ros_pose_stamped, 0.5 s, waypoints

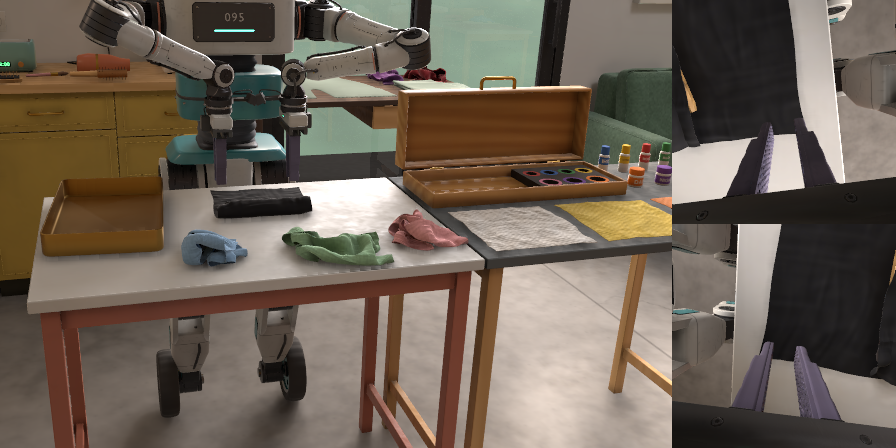R 251 -56 47, 0 0 -100, 100 -1 0, 26. L 253 128 48, 0 0 -100, -100 2 0, 26. Base. Camera 2111 -300 618, -90 27 -35, 27 96 3
right_pose: {position: {x: 0.2509, y: -0.0561, z: 0.0473}, orientation: {x: -0.711, y: -0.703, z: 0.000, w: 0.000}}
right_gripper: {position: 0.0261}
left_pose: {position: {x: 0.2530, y: 0.1284, z: 0.0477}, orientation: {x: -0.701, y: 0.713, z: 0.001, w: 0.001}}
left_gripper: {position: 0.0265}
base: {forward: 0.0000, left: 0.0000, turn_left: 0.000}

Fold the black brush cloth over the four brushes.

right_pose: {position: {x: 0.2385, y: -0.0558, z: 0.0133}, orientation: {x: -0.711, y: -0.703, z: -0.001, w: 0.000}}
left_pose: {position: {x: 0.2419, y: 0.1294, z: 0.0137}, orientation: {x: -0.702, y: 0.712, z: 0.000, w: 0.001}}
